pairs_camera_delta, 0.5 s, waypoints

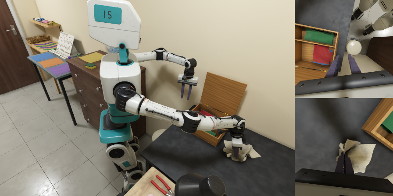R 530 338 995, 25 83 50, 33 -56 76, 3. L 275 -8 1210, 0 82 57, -92 -22 32, 34. Base. Camera 883, 0 -82 -58

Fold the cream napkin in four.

R: position x=-52 y=+32 z=-46 rotation rx=+3.9 ry=-0.9 rz=+12.2 | L: position x=+0 y=+0 z=+0 rotation rx=+0.0 ry=-0.5 rz=-0.3 | base forward=+0 left=+0 turn_left=+0.0
